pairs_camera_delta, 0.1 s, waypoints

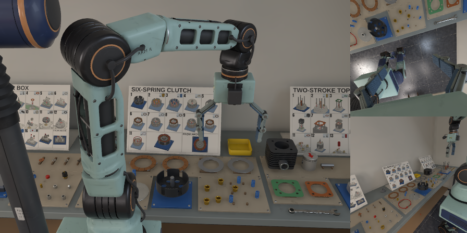R 146 62 877, 2 88 47, 100 2 -7, 138. Base. Camera 824, -2 -88 -47

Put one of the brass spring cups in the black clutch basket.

position x=-1 y=-7 z=-3 grip=-40 | base forward=+0 left=-1 turn_left=+0.0
